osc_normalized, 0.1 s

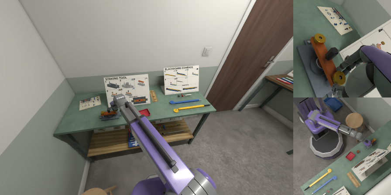R 675 323 872, 0 0 -100, 85 53 0, 26, tips 15 26 122, 24 66 123, 7 68 123, -9 31 78, -18 32 71. Base. Head -10 41. Camera 39 157 1544, 74 -13 -66, -17 -98 0

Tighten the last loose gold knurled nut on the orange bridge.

[0.000, 0.000, 0.000, 0.000, 0.000, 0.000, 0.84, 0.000, 0.019, -0.007, -0.001, -0.013, -0.006, 0.000, -0.009, 0.000, 0.000, 0.000, 0.000, 0.006, -0.006, -0.006, 0.000, 0.000, 0.000, 0.000, 0.000]
